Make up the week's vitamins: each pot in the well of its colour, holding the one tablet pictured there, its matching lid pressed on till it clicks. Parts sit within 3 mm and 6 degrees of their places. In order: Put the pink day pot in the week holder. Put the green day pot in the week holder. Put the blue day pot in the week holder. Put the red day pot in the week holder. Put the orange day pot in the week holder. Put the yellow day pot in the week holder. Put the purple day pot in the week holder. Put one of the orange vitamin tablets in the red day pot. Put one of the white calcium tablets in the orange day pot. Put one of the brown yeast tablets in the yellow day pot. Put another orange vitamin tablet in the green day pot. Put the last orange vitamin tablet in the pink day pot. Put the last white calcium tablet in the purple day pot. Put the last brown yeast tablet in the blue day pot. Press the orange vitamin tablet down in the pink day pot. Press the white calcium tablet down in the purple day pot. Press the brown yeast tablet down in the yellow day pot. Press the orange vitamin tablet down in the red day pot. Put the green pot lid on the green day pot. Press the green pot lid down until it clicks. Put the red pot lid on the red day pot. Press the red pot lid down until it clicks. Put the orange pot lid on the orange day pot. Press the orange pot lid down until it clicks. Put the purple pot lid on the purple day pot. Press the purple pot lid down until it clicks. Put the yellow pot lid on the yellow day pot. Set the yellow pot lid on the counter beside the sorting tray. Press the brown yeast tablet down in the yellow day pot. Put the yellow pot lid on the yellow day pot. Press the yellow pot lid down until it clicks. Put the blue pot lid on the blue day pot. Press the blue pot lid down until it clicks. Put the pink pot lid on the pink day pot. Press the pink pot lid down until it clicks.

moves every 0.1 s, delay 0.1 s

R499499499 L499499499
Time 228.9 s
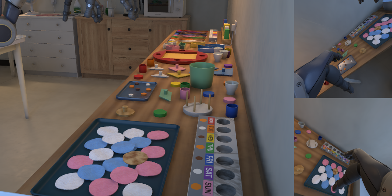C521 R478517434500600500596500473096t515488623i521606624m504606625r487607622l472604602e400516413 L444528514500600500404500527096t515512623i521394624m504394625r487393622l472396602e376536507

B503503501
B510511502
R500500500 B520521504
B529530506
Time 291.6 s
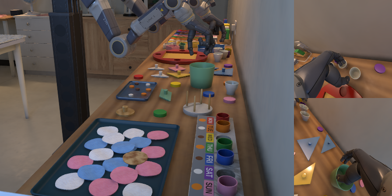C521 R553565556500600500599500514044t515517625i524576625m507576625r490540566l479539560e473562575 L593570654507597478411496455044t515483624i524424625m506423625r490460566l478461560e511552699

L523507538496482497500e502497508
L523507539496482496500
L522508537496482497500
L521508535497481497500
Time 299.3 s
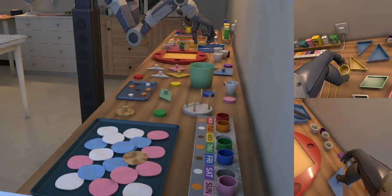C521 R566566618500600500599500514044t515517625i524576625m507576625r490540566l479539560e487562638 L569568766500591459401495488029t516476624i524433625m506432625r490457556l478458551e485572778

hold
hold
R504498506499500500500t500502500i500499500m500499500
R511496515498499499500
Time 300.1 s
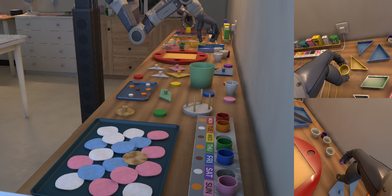C521 R575565628501600497599499515042t515519625i524575625m507575625r490540566l479539560e491560641 L569568767501591459401495488029t516476624i524433625m506432625r490457556l478458551e485572778

R529508537498499498500
R528508536498499499500
R529509536498499498500
R529510536498499498500
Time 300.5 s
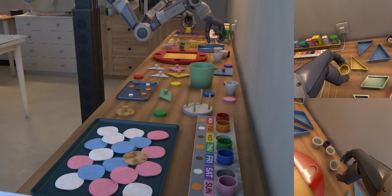C521 R588569644502600494599499517042t515519625i524575625m507575625r490540566l479539560e496558646 L569568767501591459401495488029t516476624i524433625m506432625r490457556l478458551e485572778

R528510536497499498500
R528510536497498498500
R527511534
R525511530498499498500 Lt501488497i498507498m500504499
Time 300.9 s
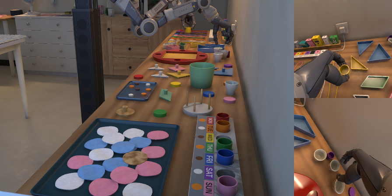C521 R602574661504599490598498519042t515519625i524575625m507575625r490540566l479539560e503552653 L569568767501591459401495488029t516476624i524433625m506432625r490457556l478458551e485572778

R519510524498499498500
R512508516499499498500
R505504507
R500501501
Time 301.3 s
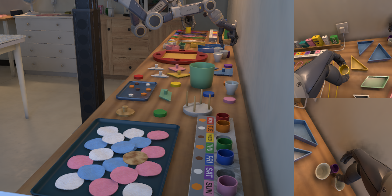C521 R611578671506599487598497521042t515519625i524575625m507575625r490540566l479539560e508545658 L569568767501591459401495488029t516476624i523432625m506432625r490457556l478458551e485572778

hold
R498499499500500500500
hold
R499500499
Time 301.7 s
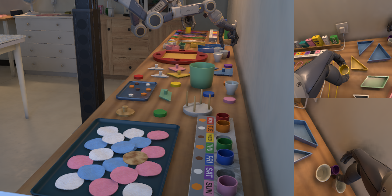C521 R612579672506599487598497521042t515519625i524575625m507575625r490540566l479539560e508545658 L569568767501591459401495488029t516476624i523432625m506432625r490457556l478458551e485572778

R499504499
R498508498500499500500
R498511499
R498512499
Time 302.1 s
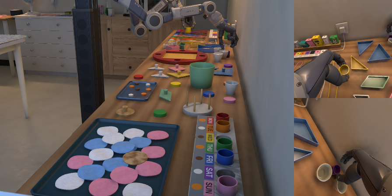C521 R612582672506599487598497522042t515519625i524575625m507575625r490540566l479539560e508546658 L569568767501591459401495488029t516476624i523432625m506432625r490457556l478458551e485572778

R498512500 Lt500488497i500507498
R499511499
R499510499
R498509499t500505499i500496500m500496500
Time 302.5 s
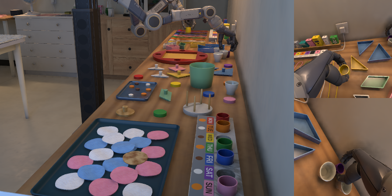C521 R612587672506599487597497522042t515519625i524575625m507575625r490540566l479539560e507547658 L569568767501591459401495488029t515476624i524433625m506432625r490457556l478458551e485572778

R499505500t500506499i500495500m500495500
R499502500t500505500i500495500m500495500
Rt500503500i500495500m500495500
Rt500498500i500495500m500498500
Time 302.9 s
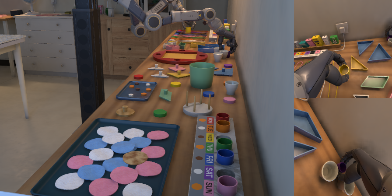C521 R612590672506599487597497522032t515523624i524571625m507570625r490540566l479539560e507547658 L569568767501591459401495488029t515476624i524433625m506432625r490457556l478458551e485572778

Rt500503500i500499500
R498498499t501509498i499499499m499498499r500500498l500501498
R498490499t502515497i499497499m499495498r500500497l501500497
R498480499t501513497i499495499l501500497
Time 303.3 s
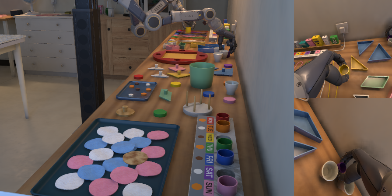C521 R611589672506599487597497522030t515524624i524570625m506570625r490540565l479539558e507547658 L569568767501591459401495488029t515476624i524433625m506432625r490457556l478458551e485572778

R495469497i499493499m500493498r500500497l501501497
R488464495500501500500t500507499i500494499m500495499r500500497l501500497
R472472489500502500500t500508499r500500497l500500498
R458484484500502500500t500510498r500500497l500500498
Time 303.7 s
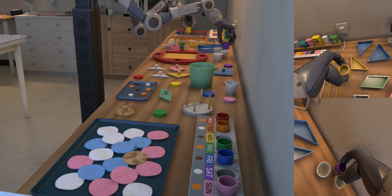C521 R608576671507599487598496521030t515524624i524569625m506569625r490540561l480539555e507547657 L569568767500591459401495488029t515476624i524433625m506432625r490457556l478458551e485572778

R452490481t500512497i499494499m500495498l500500498
R451492480500501500500t500513497m500494498r500501497l500501498
R451493480500502501500
R452494481500502501500t501512497l500501499
